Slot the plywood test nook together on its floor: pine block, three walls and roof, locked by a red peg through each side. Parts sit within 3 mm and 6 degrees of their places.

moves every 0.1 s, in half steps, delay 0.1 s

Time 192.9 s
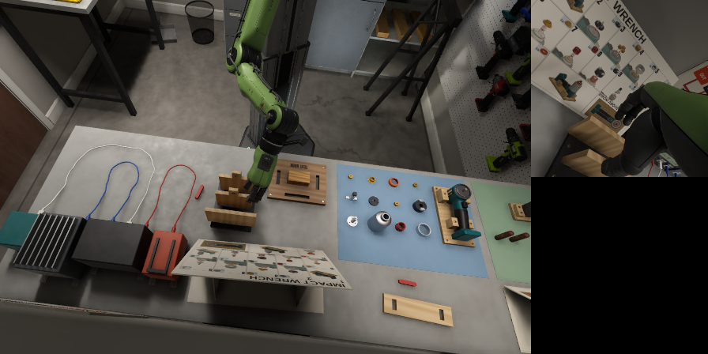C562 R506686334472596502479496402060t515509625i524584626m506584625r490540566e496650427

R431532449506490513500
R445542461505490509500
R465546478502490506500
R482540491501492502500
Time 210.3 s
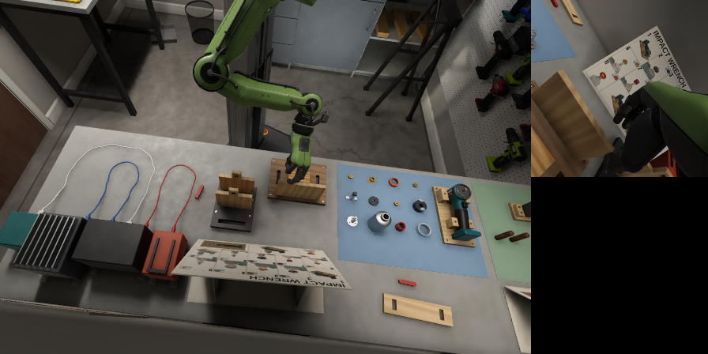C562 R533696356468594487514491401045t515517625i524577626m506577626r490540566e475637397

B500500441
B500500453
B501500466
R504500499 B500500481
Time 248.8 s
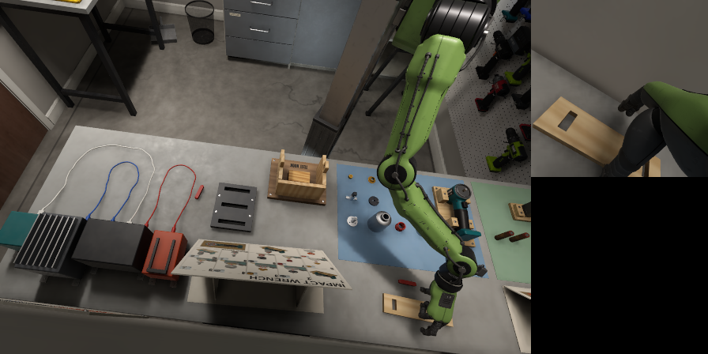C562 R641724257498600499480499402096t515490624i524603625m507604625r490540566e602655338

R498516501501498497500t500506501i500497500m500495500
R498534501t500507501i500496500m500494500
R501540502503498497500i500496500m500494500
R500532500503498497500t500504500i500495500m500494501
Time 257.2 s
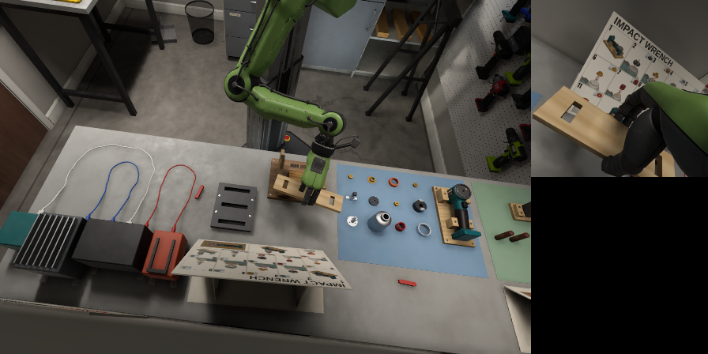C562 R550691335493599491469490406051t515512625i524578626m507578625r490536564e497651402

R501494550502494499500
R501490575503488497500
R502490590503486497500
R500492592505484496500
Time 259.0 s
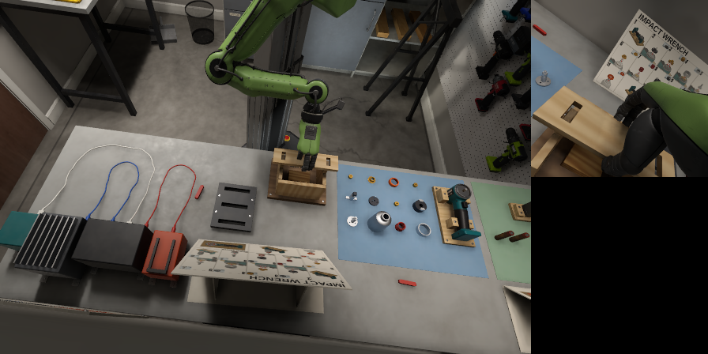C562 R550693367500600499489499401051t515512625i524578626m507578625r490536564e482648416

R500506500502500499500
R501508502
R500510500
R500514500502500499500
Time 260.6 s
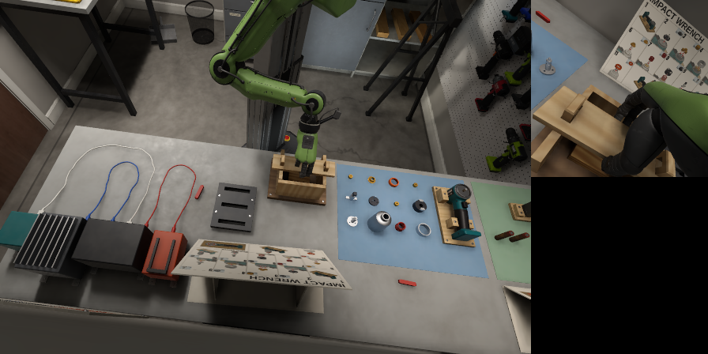C562 R550703367501600503489504401051t515512625i524577625m507577625r490536564e484652420

Rt501514499i500494500m500493499r500499501
Rt500505500i500498500m500498500
Rt500499500i500501500m500501500r500500499
Rt500498500i500502500m500502500r500501499
Rt500497500i500503500m500503500
R501496502t500496500i500504500m500504500
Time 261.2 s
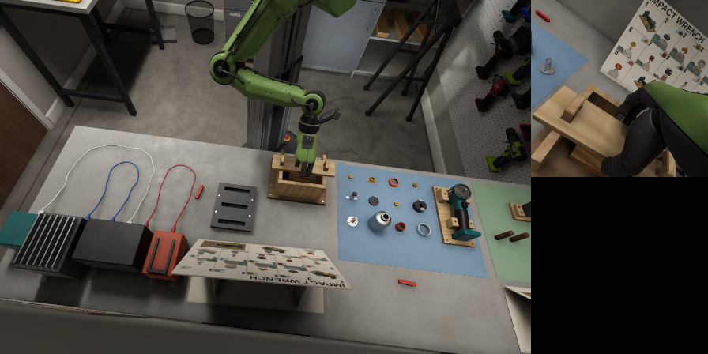C562 R550703367501600504489504401055t515509625i524579626m507579625r490536563e484652420

R502478499498502501500t500494500i500510500m500509500r500502501
R503462497494502502500t500496500i499508500r500503502
R507452481492506501500t500498500r500503502
R513452462489512499500m499502500
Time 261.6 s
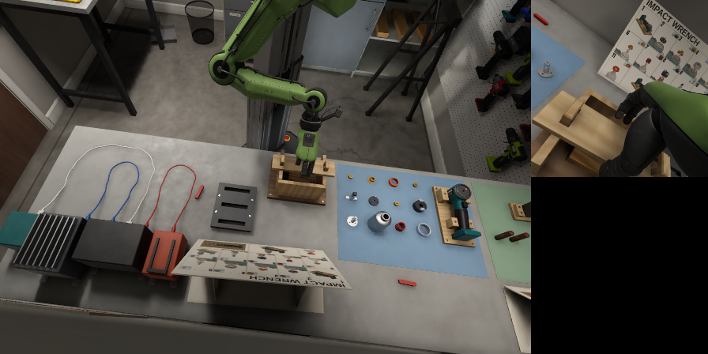C562 R551699366501600502488502401069t515504625i524588626m507587625r490538564e484651419

R522462438490518495500r500501501
R527474422489520491500t500501500
R529484413489520487500
R527490414489518487500
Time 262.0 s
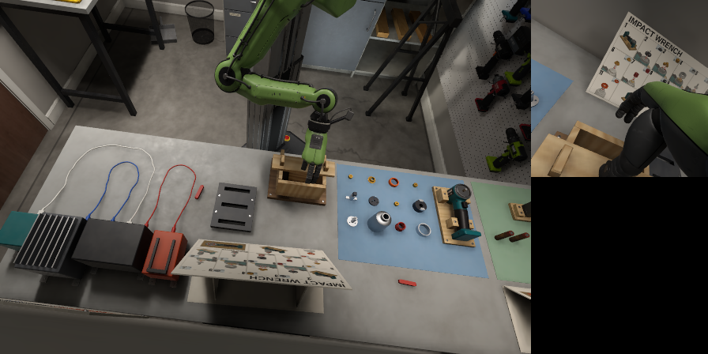C562 R555691354504600494477495403070t515504625i523589626m506589625r490540566e490652411

R524492423492514488500
R520492433493512490500
R517494448495508491500
R511496463496504495500
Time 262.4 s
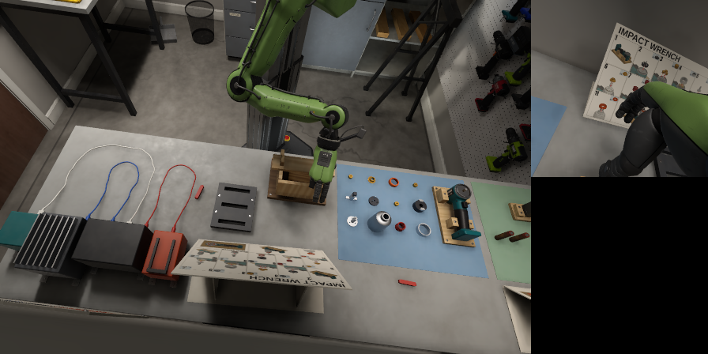C562 R561689338512599487465492407070t515504625i523589626m506589625r490540566e499654404

R506496479
hold
hold
hold
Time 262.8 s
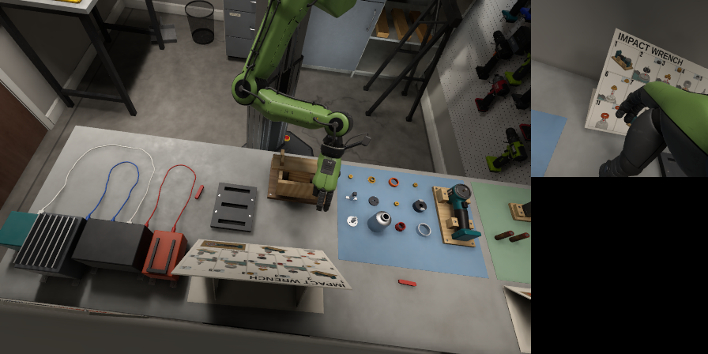C562 R562689332514598486463492407070t515504625i523589626m506589625r490540566e502654402

hold
hold
R500500500t500498500i499503500m500495499
Rt500493500i497508500m499478491
Rt500488499i494513499m499459470
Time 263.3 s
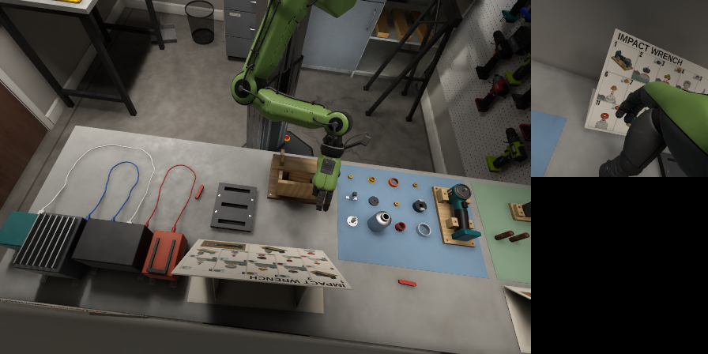C562 R562689332514598485463491407070t515504625i523590626m506588625r490540566e502654402

Rt500486498i494513498m500463456
Ri495508498m501480462
hold
Rm501499493
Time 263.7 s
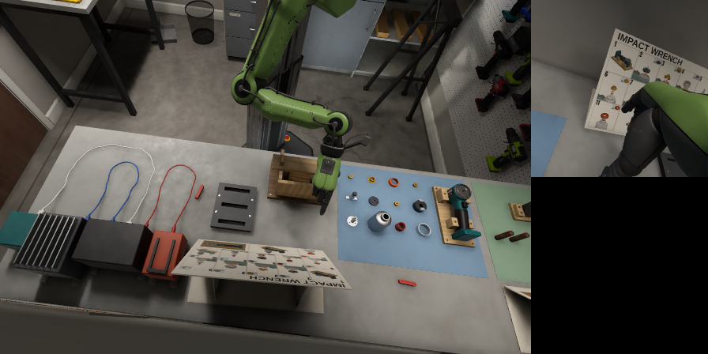C562 R562689332514598485463491407070t515490623i516605624m506544581r490540566e502654402

hold
Rm500500499
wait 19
B504500502
B515500507
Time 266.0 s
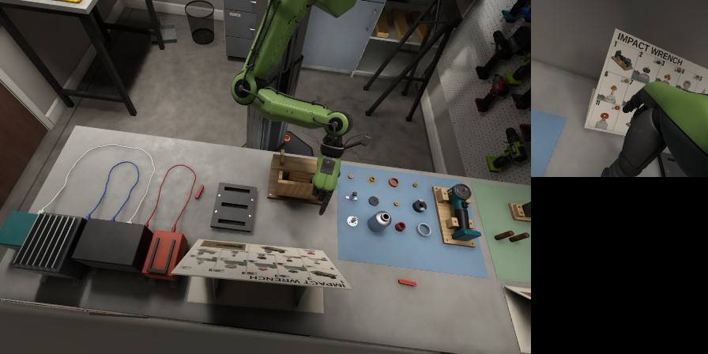C562 R562689332514598485463491407072t515488623i515606624m506544574r490540566e502654402

B530500514
B544501522
B554502528
B559502529
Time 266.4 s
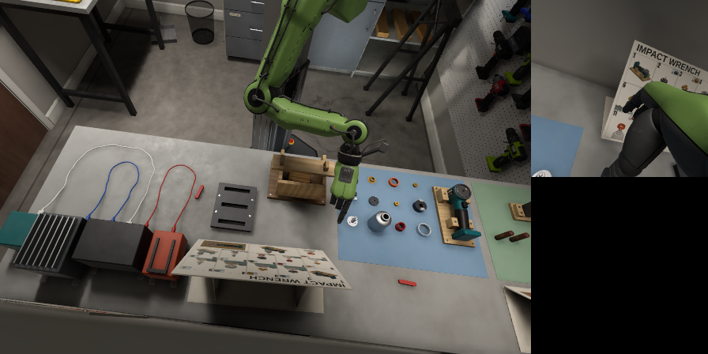C562 R579688324515598486468491406072t515488623i515606624m506544574r490540566e513654393

B558502526
B552501523
B541501519
B527501513
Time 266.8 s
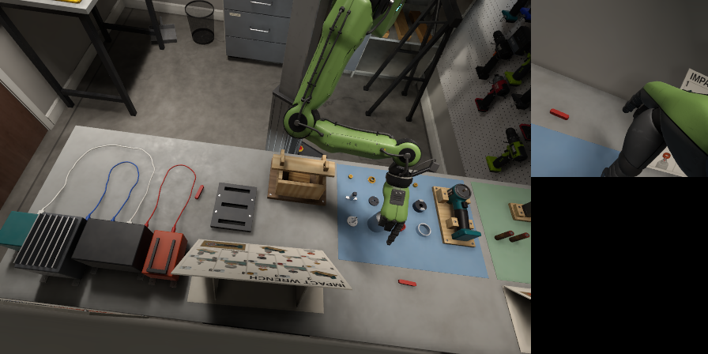C562 R610689311515598487475491404072t515488623i515606624m506544574r490540566e539654375

B512500506
hold
hold
hold
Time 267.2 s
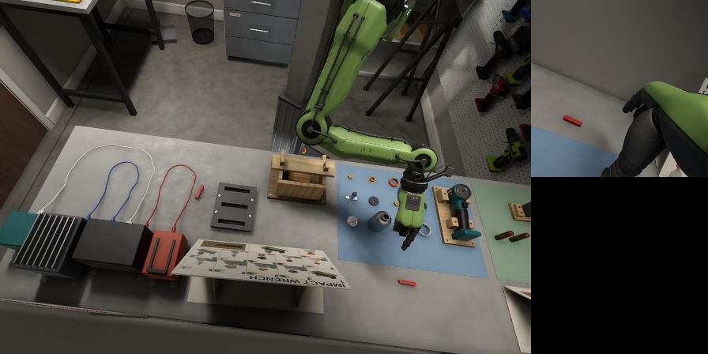C562 R617689309515598488477491403072t515488623i515606624m506544574r490540566e547654370

hold
hold
hold
hold
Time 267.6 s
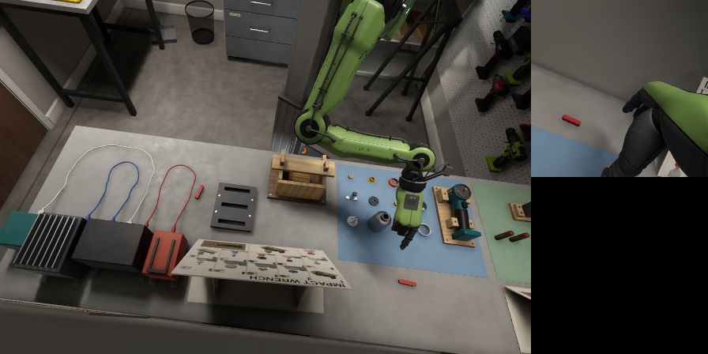C562 R616689309515598488476491403072t515488623i515606624m506544574r490540566e547654370

hold
hold
hold
hold
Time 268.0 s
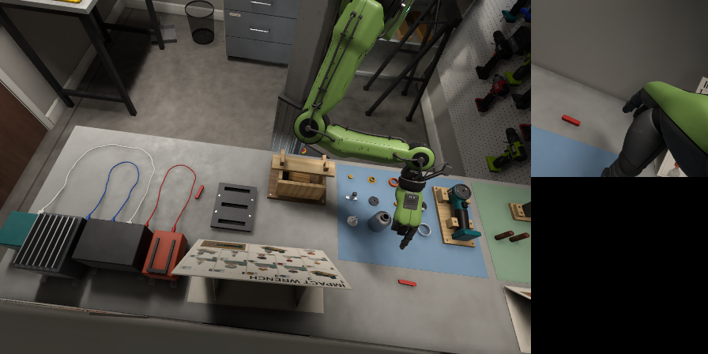C562 R616689309515598487476491403072t515488623i515606624m506544574r490540566e547654370

hold
hold
hold
hold
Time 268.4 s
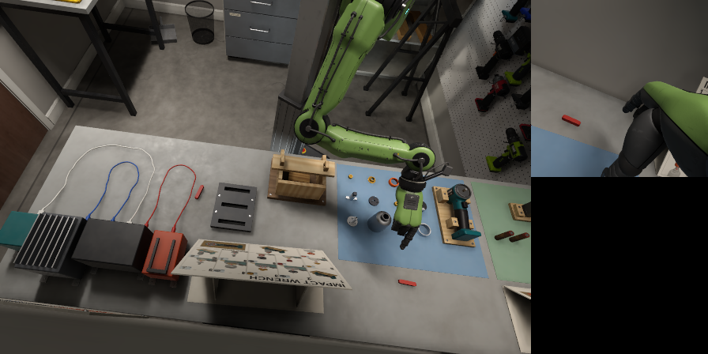C562 R616689309515598487476491403072t515488623i515606624m506544574r490540566e547654370

hold
hold
hold
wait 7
R509518482501500497500t500504501i500495501
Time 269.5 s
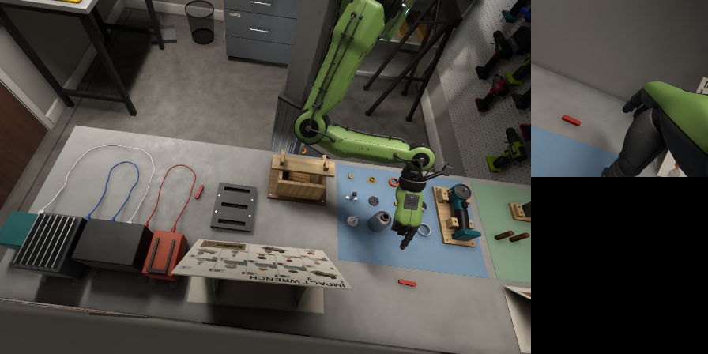C562 R616689309515598487476491403072t515488623i515606624m506544574r490540566e547654370

R521536462502500493500t500516502i500485502
R530554442500500487500t500517501i500484501
R535562432500500485500t500514500i500487500
R536568428501500483500t500511500i500489500
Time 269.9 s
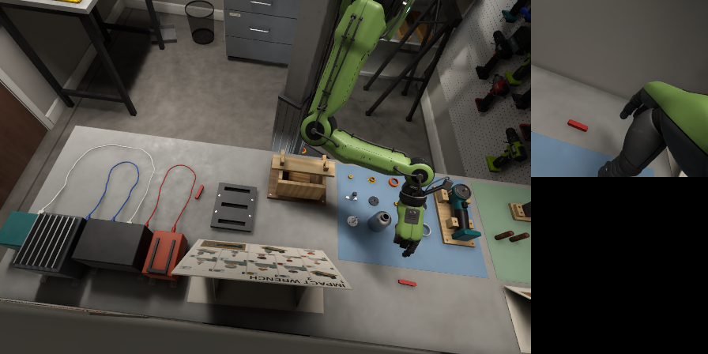C562 R621697300521597488476494403048t515503624i515590625m506544574r490540566e552656370

R537568425500502481500t500506500i500494500
R534568428500502481500t500505500
R530566436499502484500t500505500i500496500
R523560448500500487500t500511499i500490499m500500497r500501498
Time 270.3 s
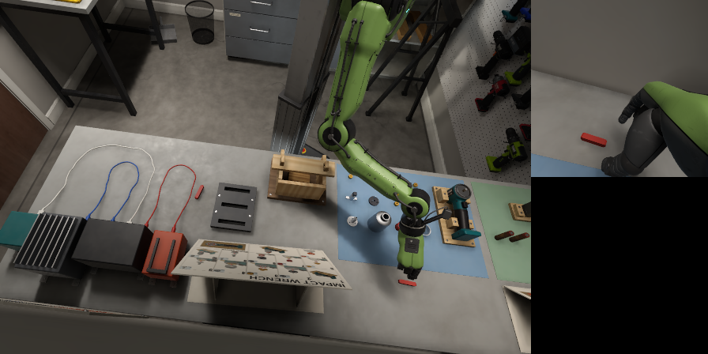C562 R629712286533594489474497403036t515512624i515582625m506544574r490540566e565658368

R517550461499500492500t500502500i500497500m500500499r500501500
R509540476500498494500t500497500i500503500m500500501
R502530487r500500501
R498516494m500500501
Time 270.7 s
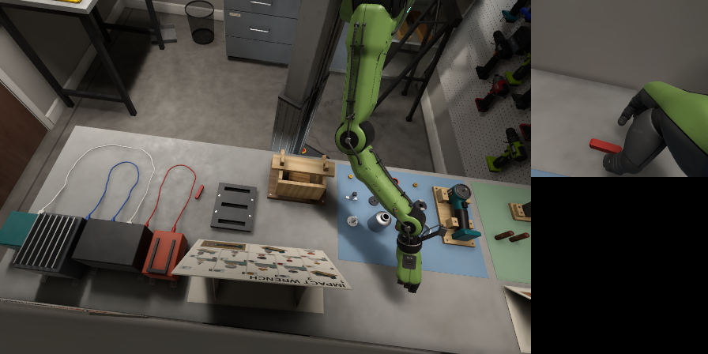C562 R633722279538592489475499403032t515515624i515579625m506544574r490541566e577657365

hold
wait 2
R500500500
hold
R502506499t500506500i500495500
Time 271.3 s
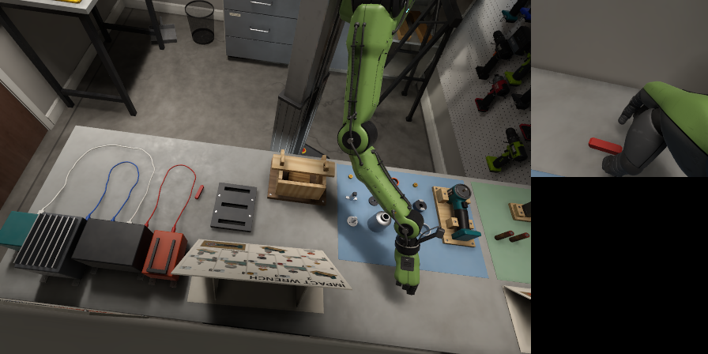C562 R633724278539592489475499403034t515513624i515581625m506544574r490541566e579656364

R502518499501500497500
R502528499501500496500i500495500
R500530500499498496500t500504500i500496500
R499526498499498498500t500503500i500496500
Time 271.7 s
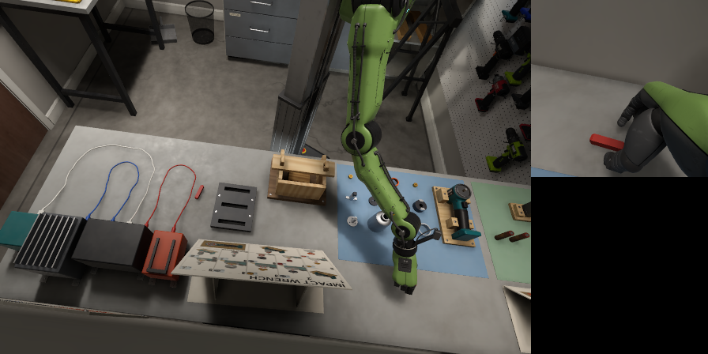C562 R633728278541591490475500403026t515518624i515576625m506544574r490541566e581655364

R500522500499500498500t500503500i500496500
R500514500499500498500t500504500i500496500
Ri500496500
Rt500504500i500496500
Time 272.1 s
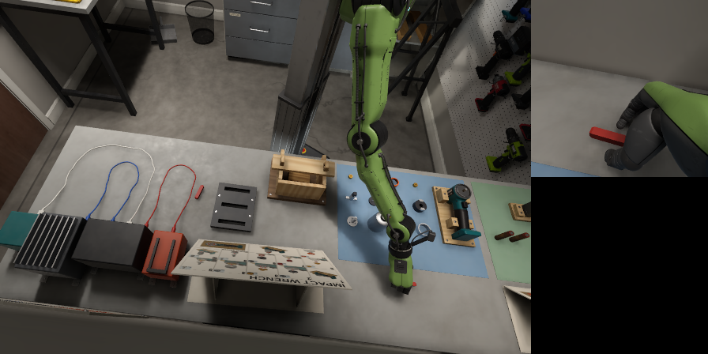C562 R633732278542590490476500403020t515522624i516571625m506543574r490541566e585654363

Rt499504500i499496500
Rt499504500i499496500
Rt500504500i500495500
Rt500504500i500495500
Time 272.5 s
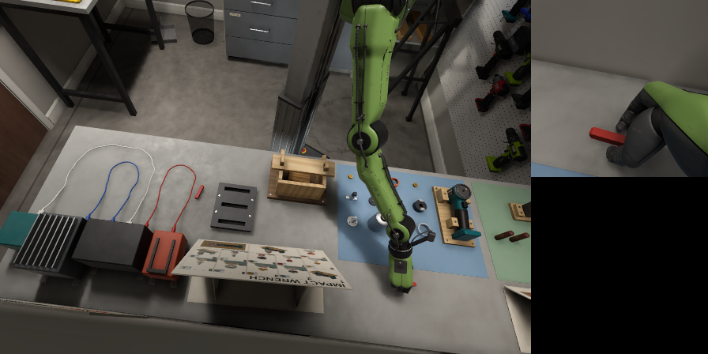C562 R633732278542590490476500403013t515527624i515566625m506543574r490541566e585654363

Rt500504500i500495500
Rt500504500i501495500
Rt500504500i501495500
Rt500504500i501495500
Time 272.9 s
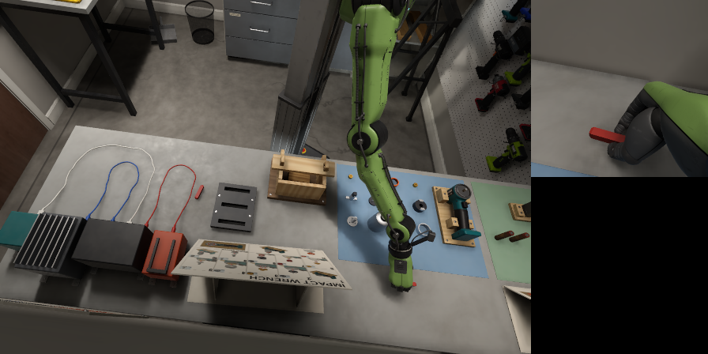C562 R633732278542590490476500403005t515532624i516560626m506543574r490541566e585654363

Rt500504500i500495500
Rt500502499i500497499
Rt501507498i501493497m500500498r500500499
Rt501512496i502488495m500500497r500500497
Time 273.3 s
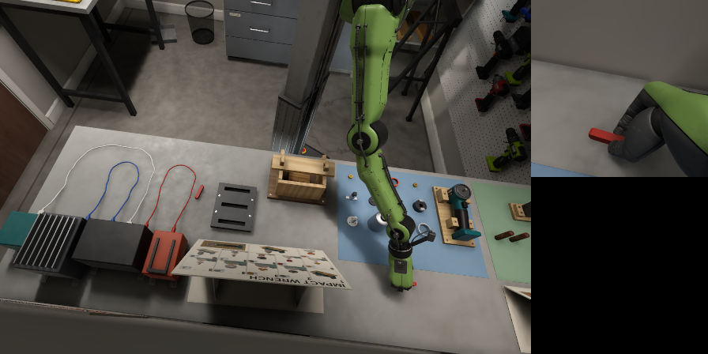C562 R633732278542590490476500403002t515533624i516557626m506544574r490541566e585654363

Rt501514495i502487495m500500497
Rt501515495i502487495m500500497r500500497
Rm500500497r500500497
Rt501513496m500500497
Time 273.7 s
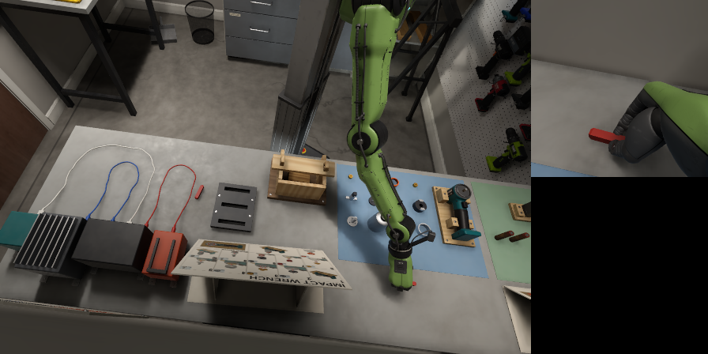C562 R633732278542590490476500403000t515535624i516556625m506544570r490541562e585654363

Rr500498499
hold
hold
Rr500499501
Rr500499501
Rr500499501
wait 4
R500490500
R500478500
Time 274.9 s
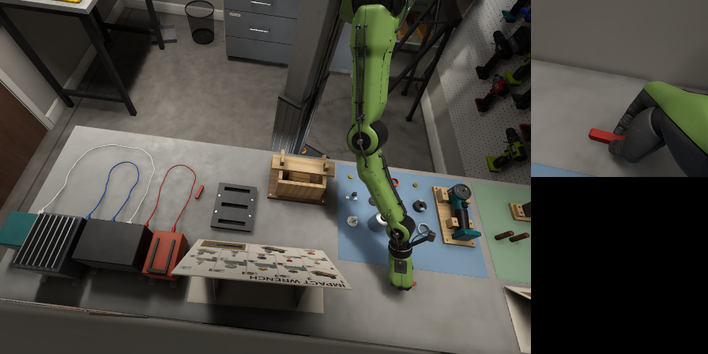C562 R633732278542590490476500403001t515534624i516556625m506544568r490538562e585654363

R499462503498502501500
R499450509498504501500
R497436516498504501500
R493426525497502503500
